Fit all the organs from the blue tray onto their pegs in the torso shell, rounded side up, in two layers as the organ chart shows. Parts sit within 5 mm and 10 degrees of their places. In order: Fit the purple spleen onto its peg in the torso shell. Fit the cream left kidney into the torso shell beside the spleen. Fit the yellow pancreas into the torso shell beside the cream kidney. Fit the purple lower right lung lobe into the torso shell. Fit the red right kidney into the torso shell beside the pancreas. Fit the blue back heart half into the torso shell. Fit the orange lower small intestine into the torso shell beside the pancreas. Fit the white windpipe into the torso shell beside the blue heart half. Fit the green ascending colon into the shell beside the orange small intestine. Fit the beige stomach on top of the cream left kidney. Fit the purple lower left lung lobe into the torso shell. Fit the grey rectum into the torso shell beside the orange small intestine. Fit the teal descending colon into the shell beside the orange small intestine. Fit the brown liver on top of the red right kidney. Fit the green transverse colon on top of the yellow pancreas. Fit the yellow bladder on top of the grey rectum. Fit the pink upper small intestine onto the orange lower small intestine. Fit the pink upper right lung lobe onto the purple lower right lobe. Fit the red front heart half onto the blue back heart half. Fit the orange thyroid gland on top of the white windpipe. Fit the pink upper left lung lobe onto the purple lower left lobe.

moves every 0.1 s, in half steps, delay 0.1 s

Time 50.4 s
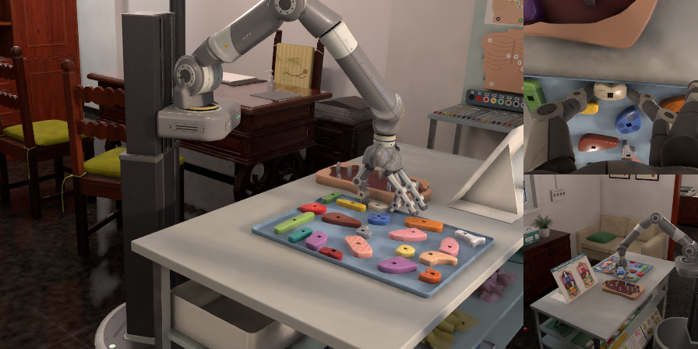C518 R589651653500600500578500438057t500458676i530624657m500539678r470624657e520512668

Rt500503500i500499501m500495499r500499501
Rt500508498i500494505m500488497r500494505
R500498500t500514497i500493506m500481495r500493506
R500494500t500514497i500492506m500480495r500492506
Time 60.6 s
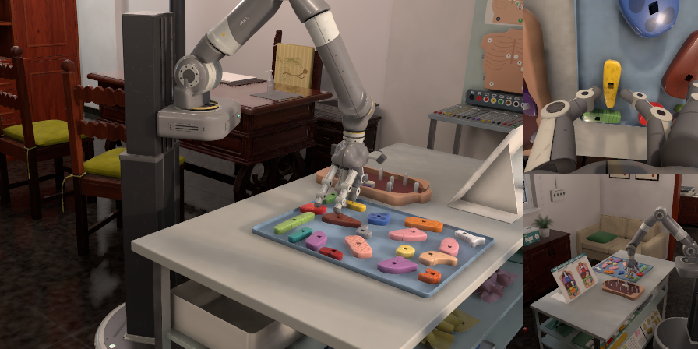C518 R568650658500600500442500419032t500472676i530624657m500527678r470624657e516501682

R500500500
hold
Rt500504500m500495500
Rt500505500m500494500
R500502500m500494500
Rt500505500m500494500
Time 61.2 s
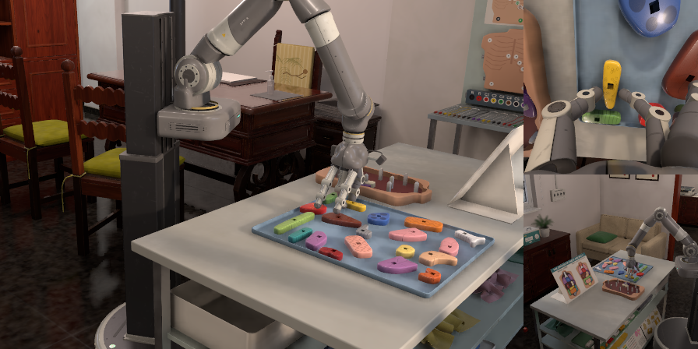C518 R568651658500600500442500419026t500474676i530624657m500523678r470624657e516501682

R500500500t500501500m500498499
Rt500505498i500498502m500491496r500498502
Rt500510496i500493506m500483493r500494505
R500498500t500509497i500493506m500485495r500493506
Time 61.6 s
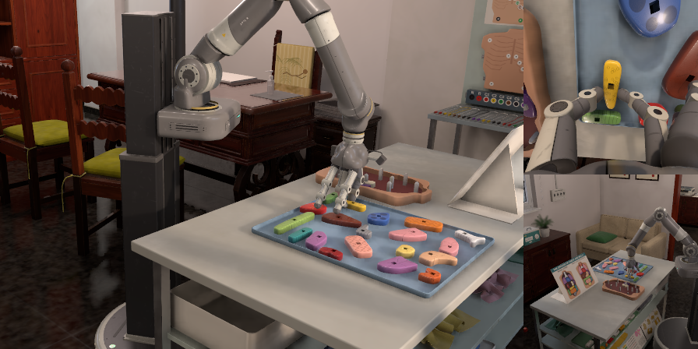C518 R568651658500600500442500419021t500476676i530624657m500521678r470624657e517501682

R500494500t500505498i500492506m500491497r500492506
R500486500i500492506r500492506
R501476504500496500500i500492506r500492506
R504458514500488500500i500492505r500492505
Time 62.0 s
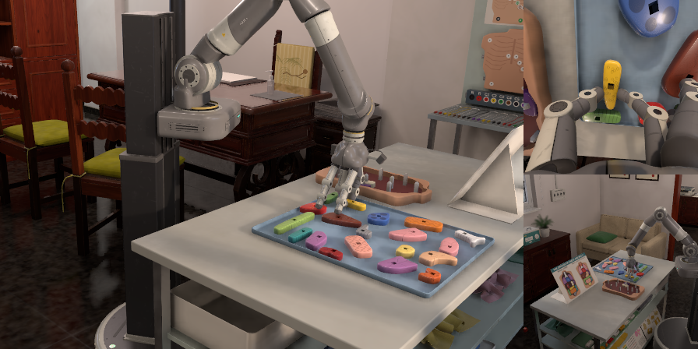C518 R568650658500600500442500419020t500476675i530616664m500520678r470616664e516500683

R508444529500476500500i500492505r500492505
R518444558500452500500i500492505r500492505
R526454587500428500500t500506498i500492505r500492505
R532472607500414502500t500507498i500492504m500488496r500492504
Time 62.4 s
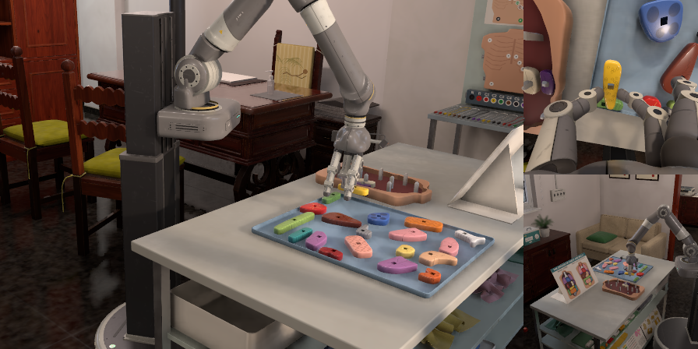C518 R570639665500600500460500408020t500476675i530605671m500520678r470605671e510494687

R533490611500410502500t500509497i500495502m500486495
R533500613500410500500t500510496i500497501m500484494r500496502
R533502611500410500500t500512496i500497501m500483493r500497501e518512514
R530504605500414500500t500513495m500481492
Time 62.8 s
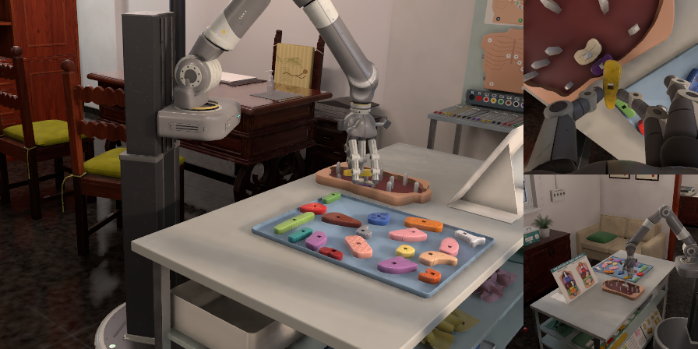C518 R576635686499600500518500402020t500476675i530597675m500519678r470597675e511493693

R529504593502424500500t500512496
R522504574502440500500
R515504550500458500500
R507500525502480500500
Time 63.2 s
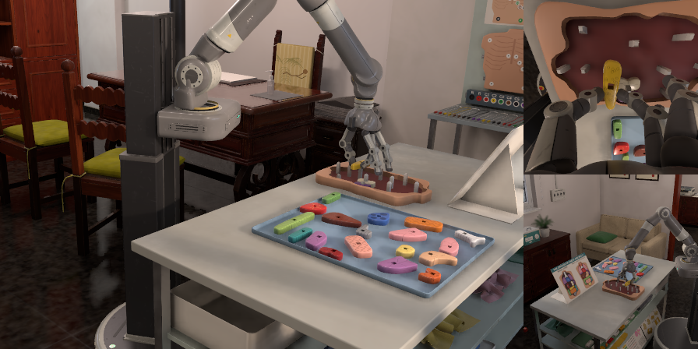C518 R582636708500600499572500431019t500477675i530595676m500519678r470595676e515496696

R501500508502494500500
hold
Rt500508497i500499501m500487495r500499501
Rt500505499m500492498
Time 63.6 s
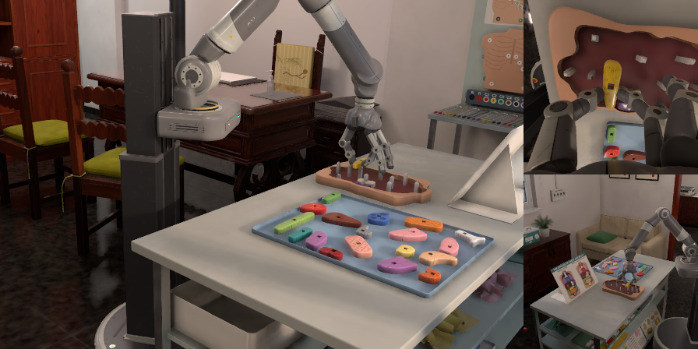C518 R584636713500600500581500442019t500477675i530595676m500519678r470595676e516497697

R502502500
R502506498
R502510498m500491497
R502510500
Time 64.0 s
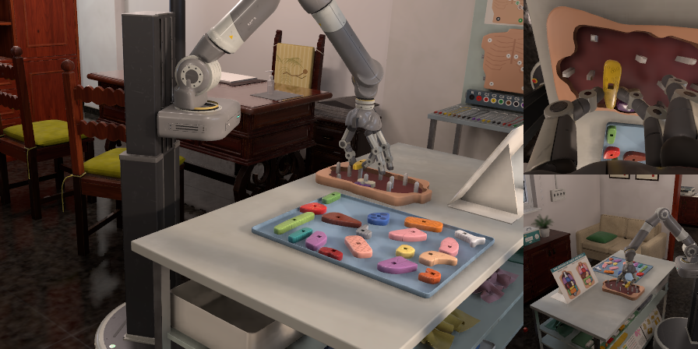C518 R584638713500600500581500442020t500476676i530594677m500520678r470594677e517498696

R500510500
R500512500
R500512500
R500514500
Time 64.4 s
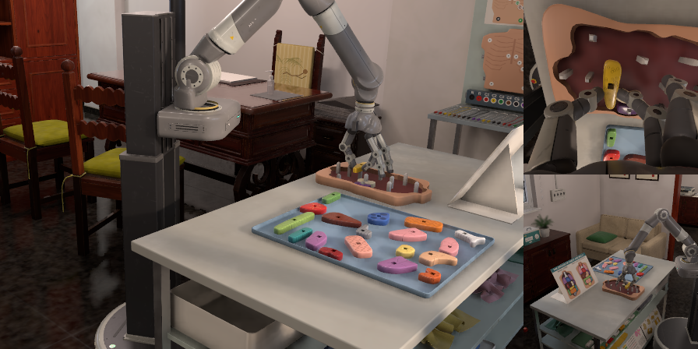C518 R584640713500600500581500442020t500476676i530594677m500520678r470594677e518499696

R500520500
R500524500
R500524500
R500522498
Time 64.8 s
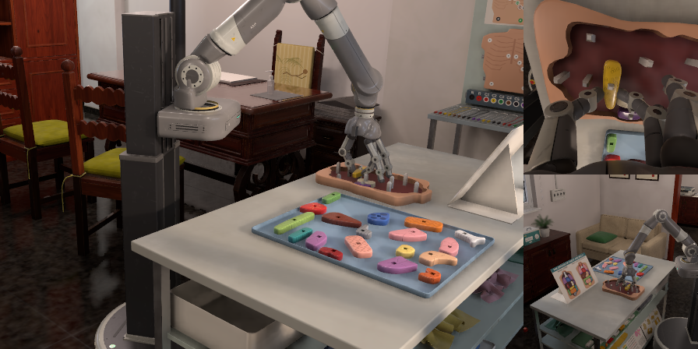C518 R584645713500600500581500442020t500476676i530594677m500520678r470594677e521501697

R500516498
R500510500
hold
hold
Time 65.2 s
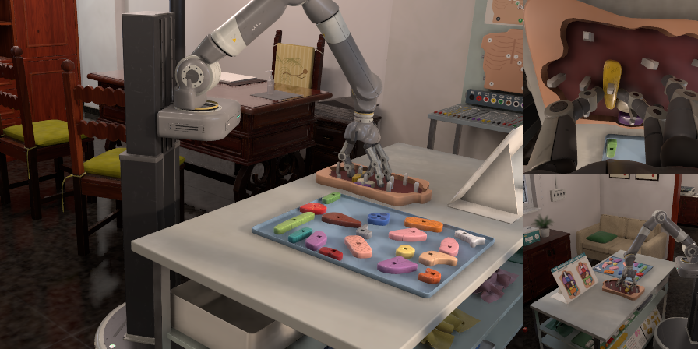C518 R584648713500600500581500442020t500476676i530594677m500520678r470594677e523503697

hold
R500500500t500503499m500496498
R500502500t500499500m500499500
R500500500t500498500m500501500
R500496500t500497500m500503500
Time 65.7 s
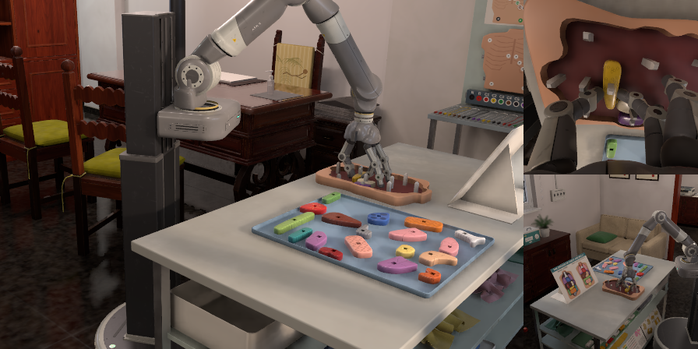C518 R584648713500600500581500442021t500476676i530594677m500521678r470594677e523503697

R500486500t500497500m500503500
R500472498500502500500
R499452494t500499500i500513493m500503500r500513493
R498438484500506500500i500517491r500517491
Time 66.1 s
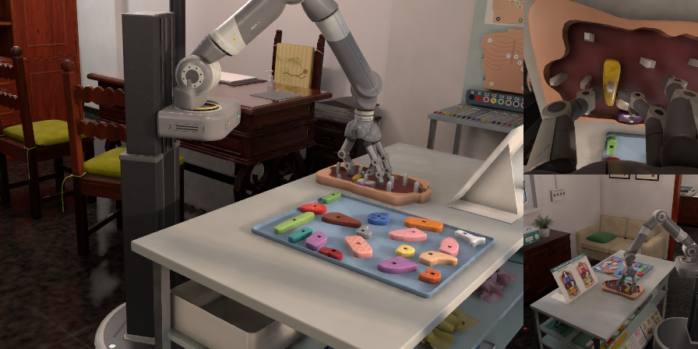C518 R584645712500600500581500441027t500472676i530594677m500523678r470594677e521501697

R497450444502522500500i500517490r500520487
R497470404502536500500i500516489r500516489
R496488379502544500500i500513490r500513490e479492452
R496496377502546498500i500510492r500509493
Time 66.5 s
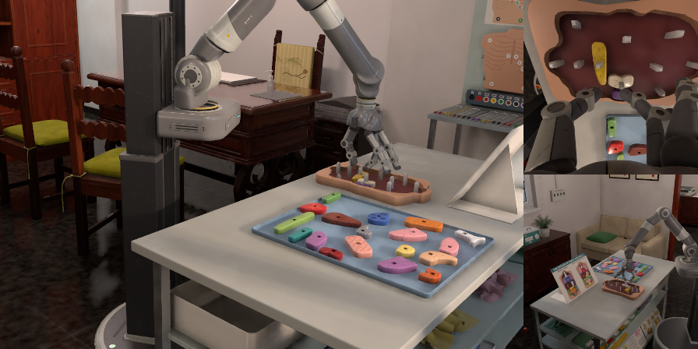C518 R584635704501600500574500432030t500472676i530612667m500525678r470612666e514496693

R494500378501546496500r500505496
R496500377501546496500i500503497
R496500377502546498500r500501499
R496500377502546498500
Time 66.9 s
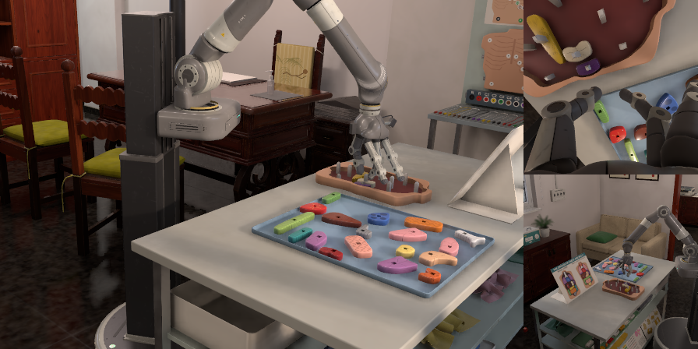C518 R583634677503600501546500411030t500472676i530624658m500526678r470624658e511496683

R494500378499546496500
R494500378499546496500
R496498377499544496500e496520456
R496500377499544496500e498522456
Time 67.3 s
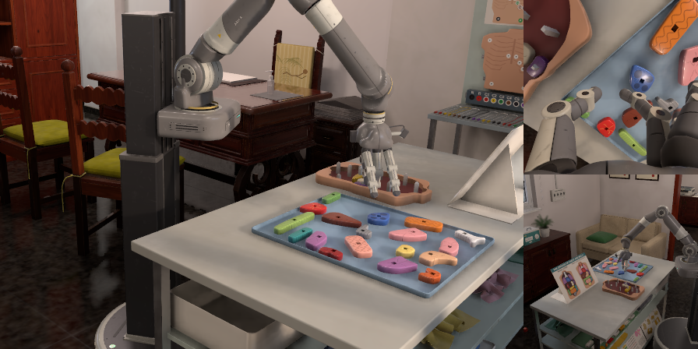C518 R582634647506600501508500400030t500472676i530624657m500526678r470624657e510499674

R494500378497546496500e503524459
R496500379497546496500
R496500379497546496500
R496500379497546496500
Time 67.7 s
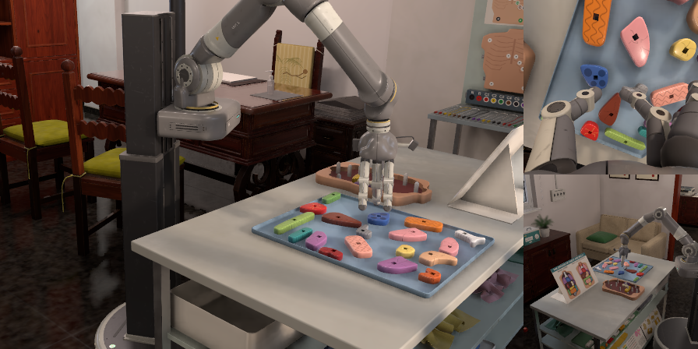C518 R581634620508600498473500404030t500472676i530625657m500526678r470624657e511505665

R496500379497546496500
R496500379497544496500
R494506380496544497500
R494514382496544497500
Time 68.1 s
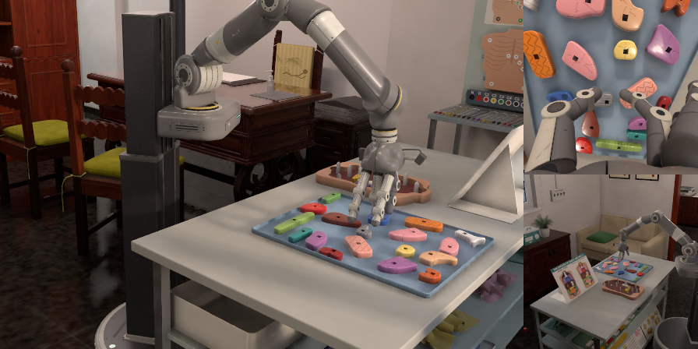C518 R580634593508599494441500419030t500472676i530625657m500526678r470624657e514514656

R498522391496542497500
R497526402496538497500
R498522424496528499500
R499516448498520498500
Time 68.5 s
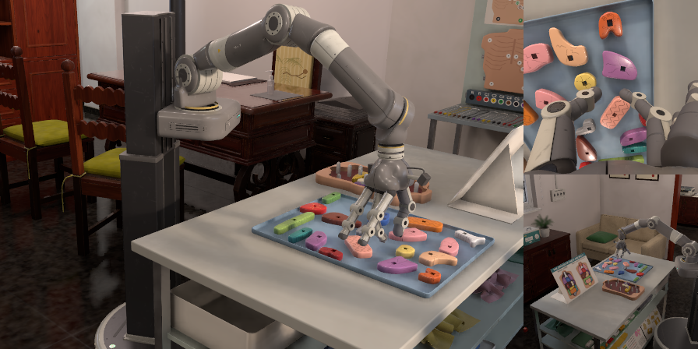C518 R580638569507599490419500442030t500472676i530625657m500526678r470624657e517530646

R501508474498510498500
hold
hold
hold
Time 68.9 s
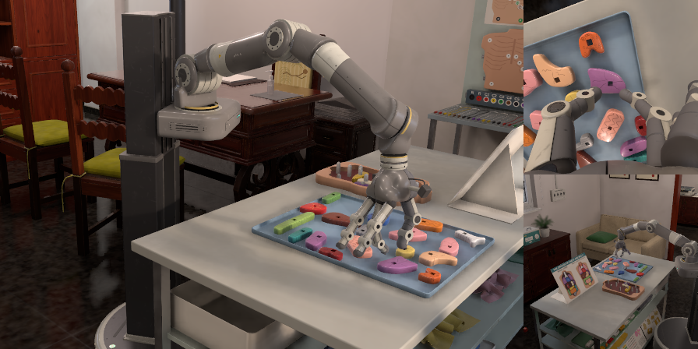C518 R579641561507599488414500450030t500472676i530625657m500526678r470624657e518538643

R502510500t500496500m500504500
R502520500t500488500m500512500
R504526501t500480500m500520500
R504524501t500476500m500524500
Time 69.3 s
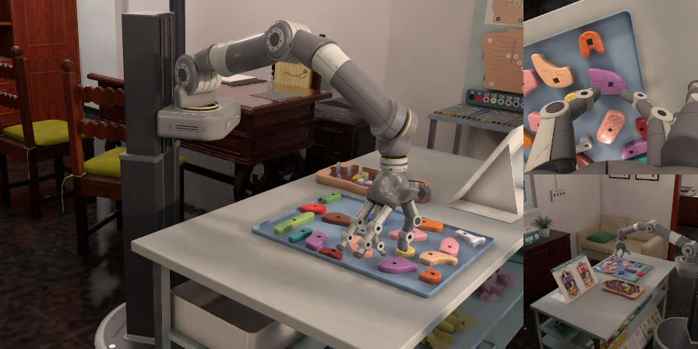C518 R580643562507599488414500449038t500468676i530625657m500530678r470624657e519539643

R502526502
R502526502
R500522500
R500516500
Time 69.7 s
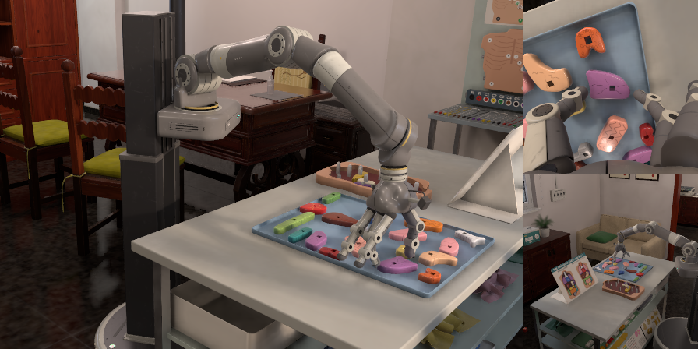C518 R580648562507599488414500449083t500446676i530625657m500553679r470624657e520542642

R500508500
R500502500t500499500
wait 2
R500500500t500505500m500495500
hold
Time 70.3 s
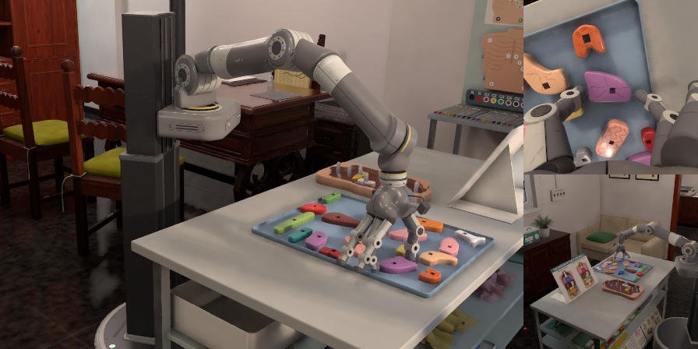C518 R580651562507599488414500449085t500445676i530625657m500554678r470624657e520543642

hold
Rt500499500m500495500
Rt500499500m500495500
Rt500503499i500499501m500496499
R500498500t500510499i500495505m500489498r500495505
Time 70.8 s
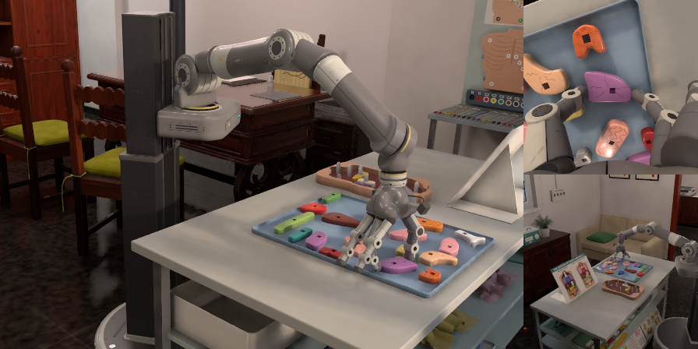C518 R580651562507599488414500449077t500447676i530625657m500548679r470624657e520543642

R500494500t500516498i500493506m500482497r500493506
R500484502i500493506m500480497r500493506
R501474504t500516498i500492506m500478496r500490508
R504458514500496500500i500492506r500494505e491466507
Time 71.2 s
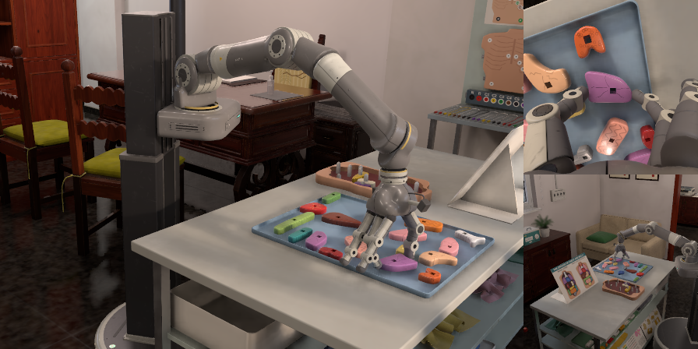C518 R581648562507599488414500449074t500450676i530618663m500547678r470615665e520542642

R506446527500490500500i500492506r500496503
R516442558500478500500i500492505r500497502
R526450589500466500500i500492505
R530468605500460500500
